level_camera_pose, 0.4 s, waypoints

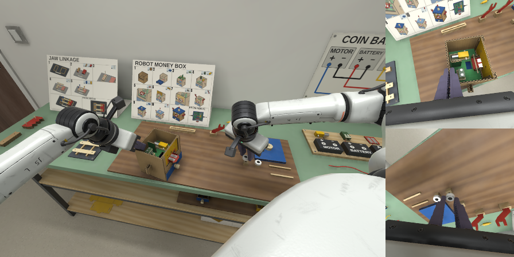R 206 493 431, 29 91 29, -68 -1 73, 23. L -184 437 422, 23 82 52, 92 0 -40, 3. Base. Head -39 40. Camera 558, 0 64 77, 100 0 0
R551623358529591529432499573023 L454609356523582552592500460003 B500500500 E500500

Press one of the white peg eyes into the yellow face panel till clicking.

R541619354507600504456500590000 L454609356523582552592500460000
